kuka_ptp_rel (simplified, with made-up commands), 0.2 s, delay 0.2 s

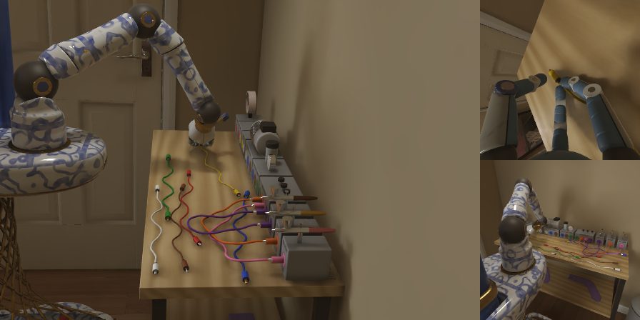R joints -30 58 -16 95 -92 -60 -143, 504 345 26, -7 76 -64, 5 -64 -77, 17, tips 0 -32 146, 12 3 148, -4 3 148. Torso joints 532. Base. Camera 405 -1501 660, 13 93 -35, 99 -11 6

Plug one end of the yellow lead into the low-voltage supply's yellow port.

PTP_REL {A1 -0.10, A2 -0.64, A3 -0.09, A4 0.37, A5 -0.26, A6 -0.04, A7 0.31}
GRIP(2.3)
